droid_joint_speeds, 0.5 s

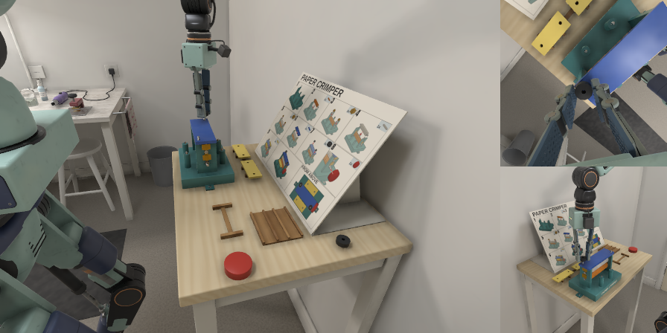R joints 2 40 52 106 -39 54 -82, 408 288 165, 0 0 -100, -50 -87 0, 27. Torso joints 391. Base. Camera 329 -490 399, 25 84 -49, 96 -27 2

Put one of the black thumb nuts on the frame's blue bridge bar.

[-0.02, 0.02, -0.02, 0.00, -0.02, -0.02, 0.02, 0.85, 0.000, 0.000, 0.000, 0.000]
